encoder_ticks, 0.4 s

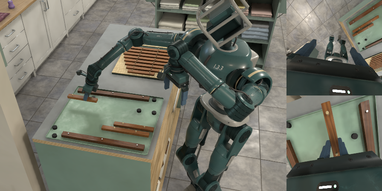R joints 89 51 -112 64 80 -59 64, 590 -473 88, 25 -24 -94, -70 -71 0, 25. L joints 115 31 -74 94 -64 115 -108, 400 125 446, 0 0 -100, 0 -100 0, 110. Torso joints 482. Base. Camera 1024 984 1297, -38 -68 -63, -87 49 -1
3061,2633,775,2781,2960,1375,2780,25,3357,2400,1201,3116,1317,3359,818,110,482,0,0,2048

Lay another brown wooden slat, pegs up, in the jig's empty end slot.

3061,2633,775,2781,2960,1376,2780,0,3357,2399,1201,3116,1317,3359,818,110,482,-45,-50,2045
